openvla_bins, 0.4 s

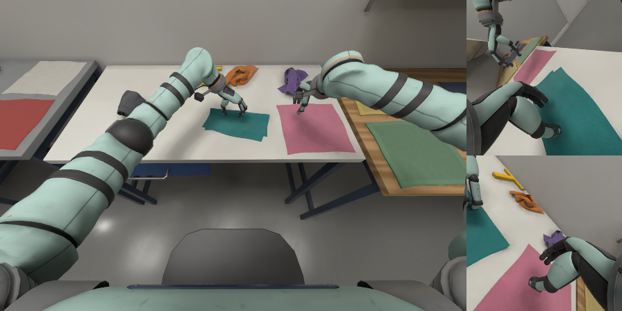R 224 -171 538, 0 49 87, 0 -87 49, 36, tips 13 15 104, 18 63 105, 3 64 105. L -1 -161 602, 0 49 87, -99 -9 5, 46, tips 13 -10 104, 18 -69 105, 3 -69 105. Base. Head 0 50. Camera 1306, 0 -50 -87

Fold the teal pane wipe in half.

131 127 128 128 128 128 115 128 128 128 128 128 128 128 128 128 131 131 130 127 135 140 144 128 128 128 128 128 128 128 128 128 128 128 128 128 128
